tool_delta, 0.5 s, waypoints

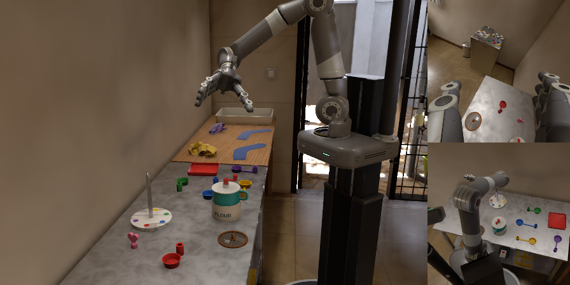R 33 249 1275, -9 47 -88, -96 -26 -4, 152, tips 0 -92 176, 30 90 178, 0 90 178, -30 90 178. Base. Camera 802, -1 30 95, 100 2 0

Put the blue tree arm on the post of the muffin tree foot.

R500500500 B500500352
